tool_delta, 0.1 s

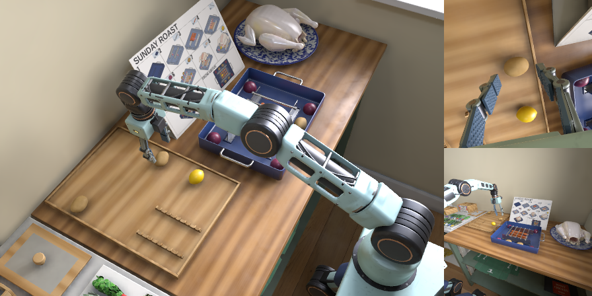R -193 1055 858, 9 99 14, 47 -17 87, 67. Base. Camera 1148, 0 78 63, 100 0 0

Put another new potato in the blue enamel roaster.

R501502501502500499500 B500500500
